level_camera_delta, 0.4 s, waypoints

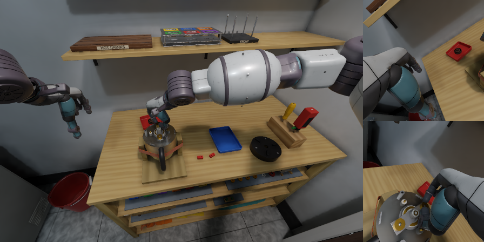R -100 427 451, -2 100 2, -68 -3 74, 4, tips 22 40 133, 27 74 136, 9 54 81. L -357 338 378, 0 100 0, 18 0 -98, 72, tips 22 5 153, 21 -120 154, 8 -54 93. Base. Head -10 42. Camera 618, 0 67 74, 100 0 0

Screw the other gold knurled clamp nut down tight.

R500501501500468500505t500495500i500504500m500500501 L500500500500500500499t500500500m500500500 B500500500 E499500
